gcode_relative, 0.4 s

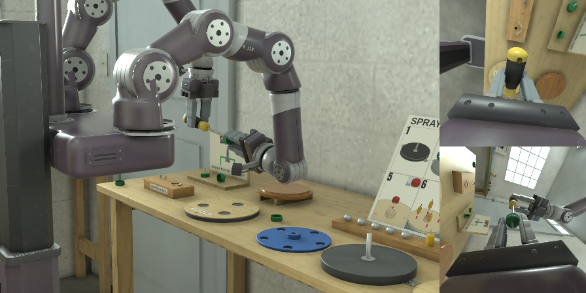R 418 -3 200, 0 99 17, -45 -15 88, 29. L 415 153 230, -1 11 -99, 100 0 -1, 33. Base. Camera -526 -1237 447, 58 80 -17, 81 -59 1

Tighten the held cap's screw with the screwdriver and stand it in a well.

T1 G91 G1 X0.5 Y0.3 Z0.0 A1.3 B24.2 C4.7 S19.1
T2 G91 G1 X0.4 Y9.4 Z2.3 A0.0 B0.0 C0.0 S0.0
